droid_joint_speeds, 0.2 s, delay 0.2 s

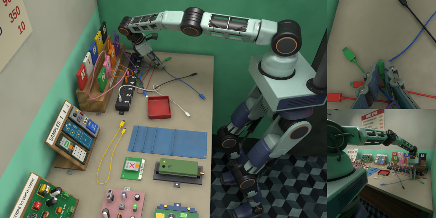R joints 25 84 -30 34 12 91 -39, 456 -379 27, -53 0 -85, -1 100 1, 12. Torso joints 398. Base. Camera 676 949 1044, -13 -69 -71, -98 18 0

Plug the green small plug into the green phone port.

[-0.02, -0.09, 0.00, 0.09, -0.01, 0.00, -0.02, 1.00, 0.000, 0.000, 0.000, 0.00]
